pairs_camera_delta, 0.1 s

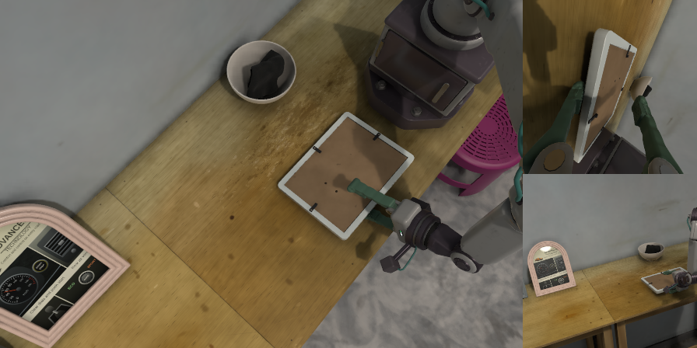R 199 52 819, -63 -35 70, -41 -61 -67, 76. Camera 841, 0 -32 -95

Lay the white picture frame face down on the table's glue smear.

position x=+9 y=+9 z=+0 rotation rx=-2.1 ry=+2.1 rz=-0.7 grip=+12
